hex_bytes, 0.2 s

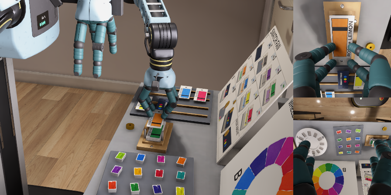R -92 291 768, 0 100 0, 16 0 99, 112, tips 19 -66 131, 19 66 131, -19 66 131, -19 -66 131. L 49 534 1003, -1 100 1, -98 -1 19, 21, tips 19 18 130, 19 -19 131, -19 -19 131, -19 18 131. Base. Camera 611, 1 44 90, 100 -3 0

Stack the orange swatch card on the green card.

800800800800800800000800800800800800800800800800800800800800800800800800800F12800800800800800800800800800800800800800800800
